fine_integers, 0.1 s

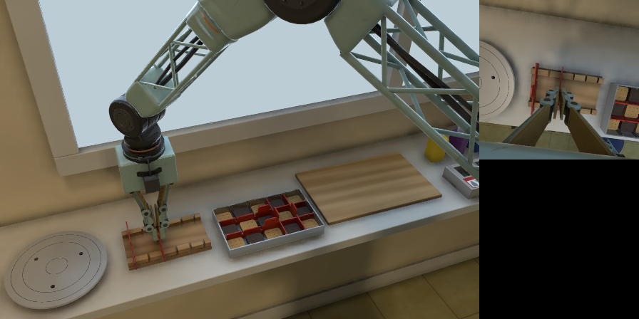R 697 584 52, 0 0 -100, 0 -100 0, 2. Camera -145 655 873, 76 -26 -60, -33 -94 -1
69677,58355,5159,-31413,74,10,211

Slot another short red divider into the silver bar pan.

69677,58356,6159,-31416,34,16,7
